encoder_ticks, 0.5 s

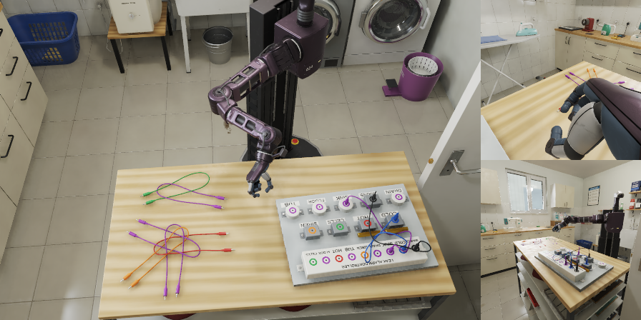R joints 128 96 -123 100 37 -77 124, 427 -607 177, 60 -16 -79, -23 -97 3, 13, tips 14 22 90, 14 57 92, 5 37 63, -8 34 55, -18 33 50. Torso joints 673. Base. Camera 989 -1192 1427, -46 40 -79, 68 73 -3
3504,3142,646,3182,2473,1173,3459,13,14,22,90,14,57,92,5,37,63,-8,34,55,-18,33,50,673,0,0,2048

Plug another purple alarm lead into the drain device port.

3460,3328,826,3160,2576,1290,3064,13,14,21,91,14,58,91,5,37,62,-8,34,55,-17,33,49,673,0,0,2048
